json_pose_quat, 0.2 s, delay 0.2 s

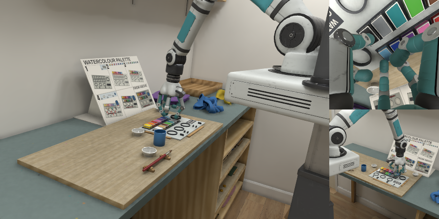R 578 -74 50, 5 1 -100, 97 22 5, 34, tips 0 -39 147, 26 -8 108, 11 14 147, -11 15 147, -26 -8 109. Base. Camera -186 875 406, 62 -74 -27, -75 -65 9
{"arm": {"position": [0.578, -0.074, 0.050], "rotation": [0.015, 0.625, 0.780, 0.019], "gripper": 0.034, "thumb": [0.000, -0.039, 0.147], "index": [0.026, -0.008, 0.108], "middle": [0.011, 0.014, 0.147], "ring": [-0.011, 0.015, 0.147], "little": [-0.026, -0.008, 0.109]}, "base": [0.000, 0.000, 0.000]}

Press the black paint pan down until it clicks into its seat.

{"arm": {"position": [0.568, -0.023, 0.078], "rotation": [0.016, 0.624, 0.781, 0.023], "gripper": 0.037, "thumb": [0.000, -0.042, 0.148], "index": [0.025, -0.008, 0.108], "ring": [-0.010, 0.015, 0.147], "little": [-0.026, -0.008, 0.108]}}
